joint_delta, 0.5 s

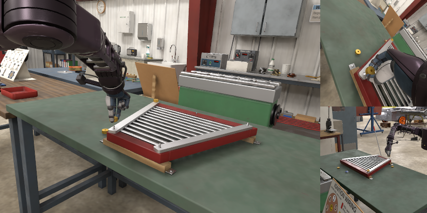R joints 105 34 -118 104 93 -32 9, 502 -18 101, 0 0 -100, 50 86 0, 19, tips 13 22 104, 21 53 105, 6 53 105, -9 36 47, -18 35 42. Torso joints 651. Base. Camera 356 -693 335, 40 88 -27, 92 -39 7

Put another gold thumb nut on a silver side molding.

R485498494498479512510485t501512497i499495499m500494498r500500500l500500500
